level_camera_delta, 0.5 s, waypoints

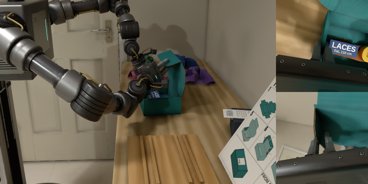R 117 335 1267, 62 -33 71, 42 91 5, 17. L 62 480 1440, 47 88 5, 11 -1 -99, 9. Base. Camera 538, 0 34 94, 100 1 0

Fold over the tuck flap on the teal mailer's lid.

R485484488496500539517 L500500500500501500529 B500500500
